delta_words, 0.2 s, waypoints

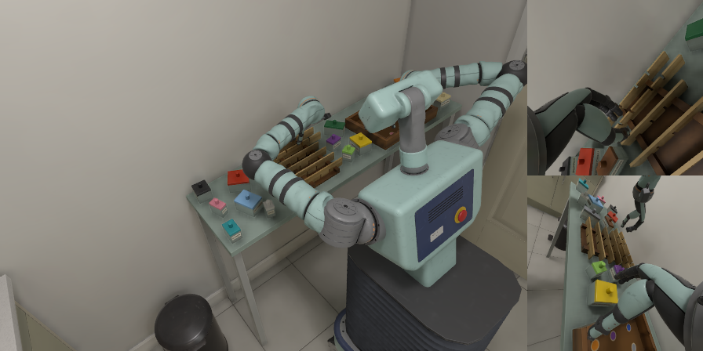R 336 847 1123, 0 100 0, -99 0 16, 81, tips 13 -10 103, 20 89 104, 5 90 105. L 13 848 1092, -8 99 -7, 57 -1 -82, 21, tips 13 -22 104, 20 -56 105, 5 -57 105. Base. Camera 978, -9 68 73, 99 13 0

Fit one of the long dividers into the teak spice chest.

R right 0t500500500i500500500m500500500 L right 6 down 26 away 42 tipleft 1 open 5t500502501i500498500m500498500 B500500500
